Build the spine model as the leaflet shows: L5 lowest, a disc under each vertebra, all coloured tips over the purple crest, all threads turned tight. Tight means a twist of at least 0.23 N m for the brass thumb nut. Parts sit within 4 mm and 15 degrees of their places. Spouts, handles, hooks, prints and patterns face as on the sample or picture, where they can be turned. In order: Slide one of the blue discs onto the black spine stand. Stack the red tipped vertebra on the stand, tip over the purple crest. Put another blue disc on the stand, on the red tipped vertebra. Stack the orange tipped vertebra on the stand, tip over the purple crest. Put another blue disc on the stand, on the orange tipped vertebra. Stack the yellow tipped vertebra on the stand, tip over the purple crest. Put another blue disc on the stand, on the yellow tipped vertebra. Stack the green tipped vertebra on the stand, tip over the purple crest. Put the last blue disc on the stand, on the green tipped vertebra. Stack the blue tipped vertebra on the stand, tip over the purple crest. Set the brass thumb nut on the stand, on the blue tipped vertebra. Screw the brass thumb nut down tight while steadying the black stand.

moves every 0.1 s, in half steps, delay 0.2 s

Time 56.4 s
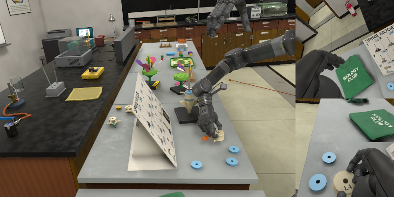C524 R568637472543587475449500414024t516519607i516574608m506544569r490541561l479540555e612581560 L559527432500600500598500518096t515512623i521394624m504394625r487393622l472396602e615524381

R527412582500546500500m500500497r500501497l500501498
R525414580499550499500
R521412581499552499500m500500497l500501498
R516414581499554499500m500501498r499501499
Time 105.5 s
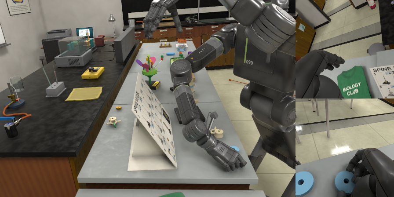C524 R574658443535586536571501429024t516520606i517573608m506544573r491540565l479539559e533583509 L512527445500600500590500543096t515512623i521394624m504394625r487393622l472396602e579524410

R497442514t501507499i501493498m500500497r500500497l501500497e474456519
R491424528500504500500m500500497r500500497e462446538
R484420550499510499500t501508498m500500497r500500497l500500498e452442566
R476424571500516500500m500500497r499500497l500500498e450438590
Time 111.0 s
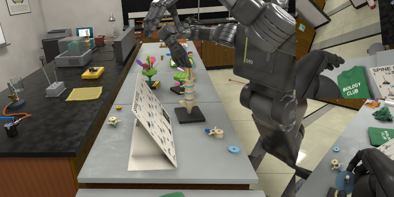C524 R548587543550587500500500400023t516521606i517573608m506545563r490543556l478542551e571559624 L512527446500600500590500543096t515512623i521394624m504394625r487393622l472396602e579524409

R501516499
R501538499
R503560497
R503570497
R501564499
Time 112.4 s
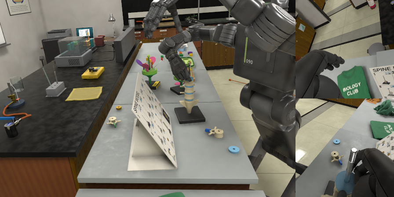C524 R548605543550587500500500400023t516521606i517573608m506545563r490543556l478542551e571558624 L512527446500600500590500543096t515512623i521394624m504394625r487393622l472396602e579524409

R496482498t498497500i500502500
R485472498t498497500i500502499
R455464501t499496502i499504501m500499504r500498504l500498503
R426462509500504500500m500498507l500499503
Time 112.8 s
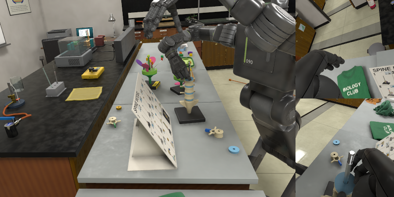C524 R546601543550587500500500400028t515517607i516576608m506545563r490543556l478542551e571558624 L512527446500600500590500543096t515512623i521394624m504394625r487393622l472396602e579524410

R407470529500514500500t501498501m500498507r500498507l501498506
R402482548500526500500m500500506r500500504l500500503
R403490560500534500500m500501504r500500504l500500503
R404492565501538501500m500501503l500500502
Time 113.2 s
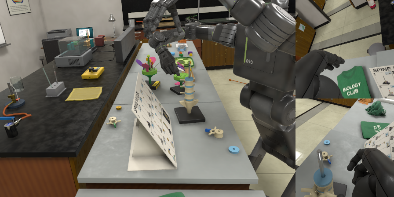C524 R529596548550587495491499400031t515514608i516579609m506543571r490541562l478540556e565555622 L511527446500600500590500543096t515512623i521394624m504394625r487393622l472396602e579524410

R405494559501540501500r500500502
R405496548503540500500m500500501
R403496536503540500500r500499501l501500501
R404496526501540501500r500499501
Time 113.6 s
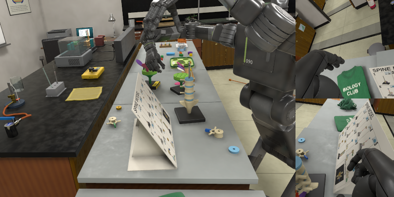C524 R509595560547586482464500407032t516514608i516579609m506544574r490541565l478540558e563554621 L512527446500600500590500543096t515512623i521394624m504394625r487393622l472396602e579524409

R406496517501542501500
R409498511500542500500l500499501
R409502502500542500500
R410508494501542501500
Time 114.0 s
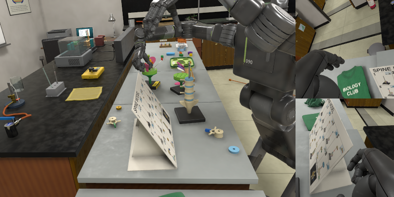C524 R489595563540586470439500421032t516514608i516579609m506543574r490540566l479540559e557552618 L511527446500600500590500543096t515512623i521394624m504394625r487393622l472396602e579524409

R413518486501542501500
R419530477500542503500e466488475 Le500498506
R426544471500542503500e467494476
R436552464501542501500e470502476
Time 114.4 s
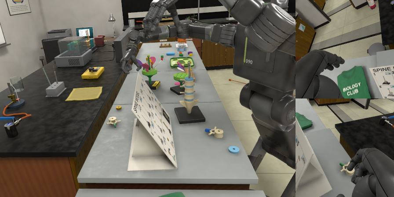C524 R470599561530586459419500441032t516514608i516579609m506543574r490540566l479539560e549549612 L511527446500600500590500543096t515512623i521394624m504394625r487393622l472396602e579524409

R448564456501542501500
R455572449501542501500
R462578445501542501500
R467584441501542501500e463514466
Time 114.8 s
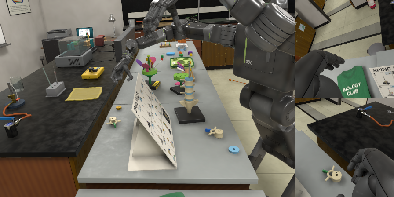C524 R457612553517587453406500467032t516514608i516579609m506543574r490540566l479539560e543550607 L511527446500600500590500543096t515512623i521394624m504394625r487393622l472396602e579524409

R468590437501540501500e456520450
R470594435499538501500e447520437
R468592442499534501500e445516426
R468586451499530501500e441514413
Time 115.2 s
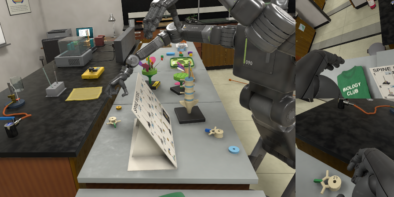C524 R449630541503587451400501494032t516514608i516579609m506543574r490540566l479539560e534553598 L511527446500600500590500543096t515512623i521394624m504394625r487393622l472396602e579524410

R473566468e461528435
R481542482501506501500e484538465
R492520497e498530489
R501508499e499518496
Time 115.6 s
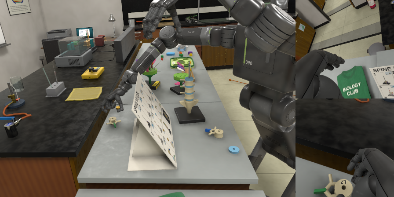C524 R442644534497587450400500508032t516514608i516579609m506543574r490540566l479539560e527558586 L511527445500600500590500543096t515512623i521394624m504394625r487393622l472396602e579524410

hold
hold
hold
hold
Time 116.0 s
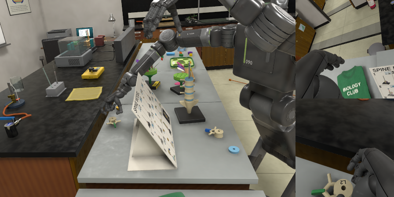C524 R442645534496587450400500508032t516514608i516579609m506543574r490540566l479539560e526560585 L511527446500600500590500543096t515512623i521394624m504394625r487393622l472396602e579524410

hold
R504494499
hold
hold
R506496497
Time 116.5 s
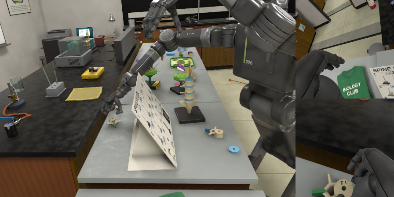C524 R442645534496587451400500508032t516514608i516579609m506543574r490540566l479539560e526560585 L511527446500600500590500543096t515512623i521394624m504394625r487393622l472396602e579524410

hold
hold
R504506499
R506516497
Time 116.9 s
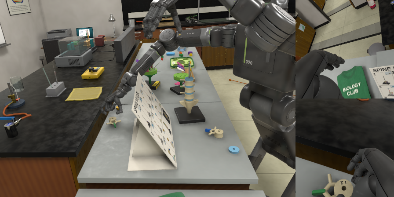C524 R442645534496587450400500508032t516514608i516579609m506543574r490540566l479539560e526560585 L511527446500600500590500543096t515512623i521394624m504394625r487393622l472396602e579524410

R506524497
R504524496
R504526499
R504522499
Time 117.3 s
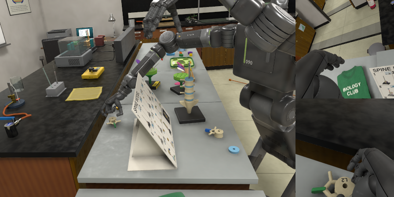C524 R442650534496587450400500508032t516514608i516579609m506543574r490540566l479539560e526564584 L511527446500600500590500543096t515512623i521394624m504394625r487393622l472396602e579524410

R506512500500502500500
hold
hold
hold
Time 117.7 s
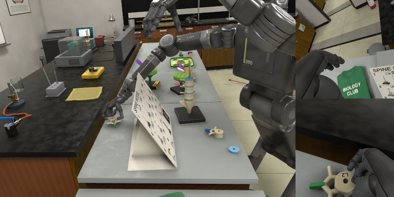C524 R442653534496587450400500509032t516514608i516579609m506543574r490540566l479539560e526567584 L511527446500600500590500543096t515512623i521394624m504394625r487393622l472396602e579524410

Rt500503499i500497499
R503496497t501505498i501495498
Ri501496499
Rt501505500i501495500
Rt500504500i500495500
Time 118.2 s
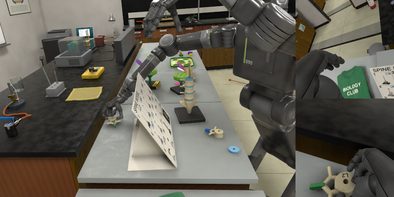C524 R442653534496587450400500509025t516519606i517575608m506543574r490540566l479539560e526567583 L511527446500600500590500543096t515512623i521394624m504394625r487393622l472396602e579524410

Rt500502500i500498500
Rt500501499i500498499l500500499
R506494497t500505499i501494498m500500497r500500497l501500497
R506480497t500508498i501492497
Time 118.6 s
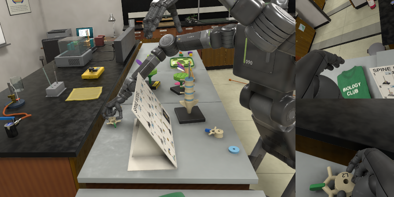C524 R442653534496587450400500509023t516520606i517573608m506543574r490540566l479539559e526567583 L511527446500600500590500543096t515512623i521394624m504394625r487393622l472396602e579524410

R503460497499498501500m500500497r500500497l501501497
R504432499499492501500t501510497i501491497m500500497r500500497l501500497
R511410498500484500500m500500497r500500497l500500498
R517390498500474500500m500500497r500500497l500500498e525474548
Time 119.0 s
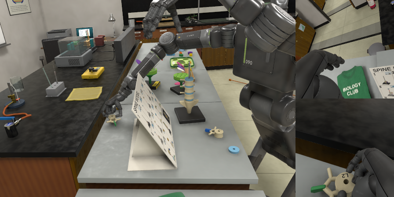C524 R442647534497587450400500506022t516521606i517572607m506544570r490540562l479539556e527563586 L511527446500600500590500543096t515512623i521394624m504394625r487393622l472396602e579524410

R521382497500466500500m500500497r500500497l500500498
R523380495500458500500
R523380495500454500500t501509498m500500497r500501498l500501498
R523380495500450500500
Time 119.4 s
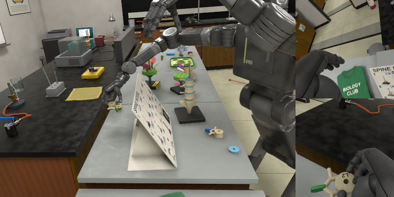C524 R446624534508587451401500485022t516521606i517572608m506544566r491540558l479539553e532558595 L512527446500600500590500543096t515512623i521394624m504394625r487393622l472396602e579524409

R524382494500448500500
R528382495499444499500m500501498r499501499l500501499e482474478
R536384494499442499500e478468471
R547388492500442500500
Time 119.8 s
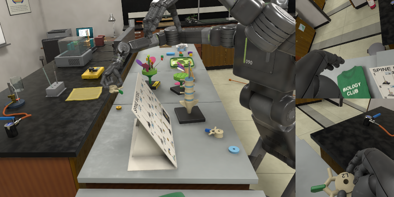C524 R451601534524587457413500451022t516521607i517572608m506544564r490541557l479541551e532554595 L511527446500600500590500543096t515512623i521394624m504394625r487393622l472396602e579524409

R557394491500442500500r500502499l500501500
R573406490501440499500
R585422489501440499500
R600440487501440499500
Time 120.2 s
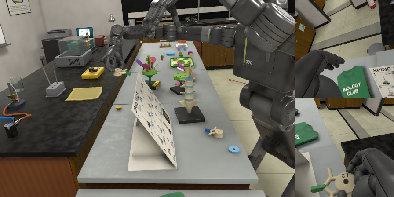C524 R462580533539587470440499420022t516521607i517572608m506545563r490543556l478542551e529548590 L511527446500600500590500543096t515512623i521394624m504394625r487393622l472396602e579524409

R608456487500442497500e511486512
R615474486500442497500e514492517
R621486486500442497500e512500519
R622496484501446499500e516506523
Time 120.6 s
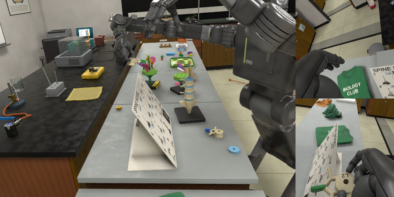C524 R483571531548587488478499403022t516521607i517572608m506545563r490543556l478542551e531545593 L511527446500600500590500543096t515512623i521394624m504394625r487393622l472396602e579524409

R621500483501448499500e513506520
R621502483501450499500e516502520
R619504484501454499500
R618508486500460497500
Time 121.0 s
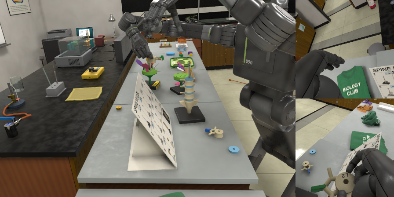C524 R507570529548587507515500401022t516521607i517572608m506545563r490543556l478542551e534546598 L511527446500600500590500543096t515512623i521394624m504394625r487393622l472396602e579524409

R611508487500464497500
R588508489501474499500
R564506490501484499500
R534504493
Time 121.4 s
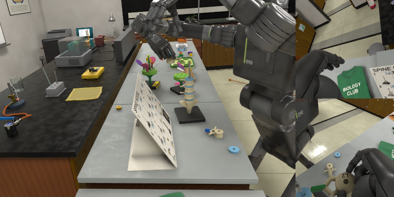C524 R528572528545587520540500408022t516521607i517572608m506545563r490543556l478542551e537547601 L512527446500600500590500543096t515512623i521394624m504394625r487393622l472396602e579524410

R516502496500498497500
hold
hold
hold
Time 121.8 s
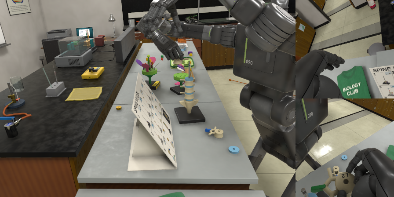C524 R532572527545587521543500410022t516521607i517572608m506545563r490543556l478542551e537548601 L511527446500600500590500543096t515512623i521394624m504394625r487393622l472396602e579524410

hold
hold
R501500499t502509497i501491497
hold
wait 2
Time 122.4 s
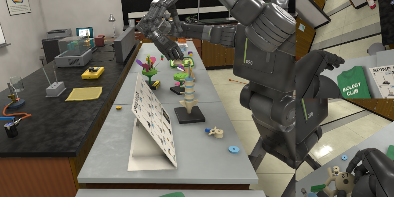C524 R532573527545587521543500409022t517521607i517572608m506545563r490543556l478542551e537548601 L511527446500600500590500543096t515512623i521394624m504394625r487393622l472396602e579524410

R517498512
R532498525
R544498538
R549500541
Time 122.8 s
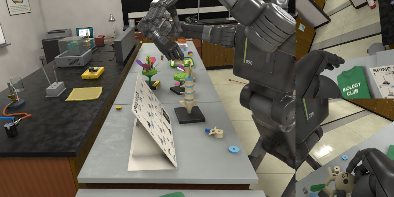C524 R534573530545587521542500409022t517521607i517572608m506545563r490543556l478542551e539548604 L511527446500600500590500543096t515512623i521394624m504394625r487393622l472396602e579524410

R551500543
R549500541
R543500537
R536500530
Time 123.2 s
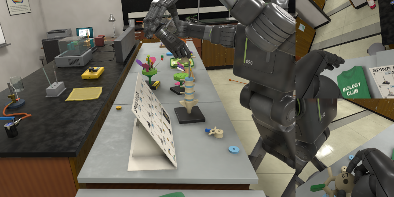C524 R544573539545587521542500409022t517521607i517572608m506545563r490543556l478542551e549550612 L512527446500600500590500543096t515512623i521394624m504394625r487393622l472396602e579524410

R522502518
R508506506
R501512499
R501516499
